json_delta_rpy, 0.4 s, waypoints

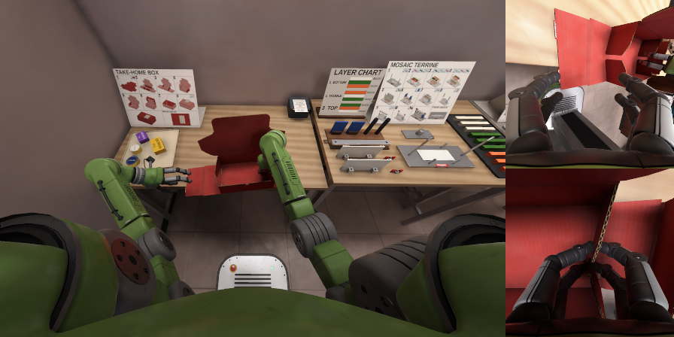R 533 -64 35, 18 2 -98, 14 -99 0, 0, tips 19 1 143, 18 14 144, -18 8 146, -18 -5 146. L 437 304 90, 25 -61 -75, 11 -75 65, 85, tips 18 49 147, 18 -51 147, -18 -52 147, -18 50 146. Base. Head 0 57. Camera 100 0 725, 54 0 -84, 0 -100 0

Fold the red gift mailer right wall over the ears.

{"right": {"position": {"x": -2.2, "y": 2.4, "z": -7.7}, "rotation": {"roll": 0.1, "pitch": 0.7, "yaw": 0.1}, "thumb": {"thumb_x": -1.0, "thumb_y": 16.0, "thumb_z": -10.0}, "index": {"index_x": 1.0, "index_y": -29.0, "index_z": -15.0}, "middle": {"middle_x": 1.0, "middle_y": -36.0, "middle_z": -25.0}, "ring": {"ring_x": 1.0, "ring_y": 35.0, "ring_z": -25.0}}, "left": {"position": {"x": -11.5, "y": 5.4, "z": -12.2}, "rotation": {"roll": -0.6, "pitch": 2.5, "yaw": -2.7}, "grip": 0.48, "thumb": {"thumb_x": 0.0, "thumb_y": -7.6, "thumb_z": 0.0}, "index": {"index_x": 0.0, "index_y": 18.8, "index_z": 0.0}, "middle": {"middle_x": 0.0, "middle_y": 17.2, "middle_z": 0.0}, "ring": {"ring_x": 0.0, "ring_y": -19.3, "ring_z": 0.0}}, "base": {"forward": 0.0, "left": -0.2, "turn_left": 0.0}}
